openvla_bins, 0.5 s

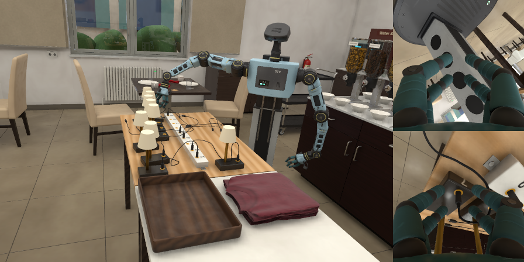R -274 -190 2092, -26 96 7, 80 25 -55, 38, tips 18 -27 131, 19 27 131, -19 24 130, -19 -26 130. L 709 252 2162, -73 42 53, -68 -38 -63, 17, tips 19 17 131, 19 -17 131, -19 -16 131, -19 17 131. Base. Camera 1465, 7 -93 -36

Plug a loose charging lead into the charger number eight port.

148 44 101 144 133 121 63 128 132 128 128 124 128 128 124 128 128 131 128 128 128 128 128 128 128 40 128 128 128 128 128 128 128 128 128 128 128 128 128 128 128
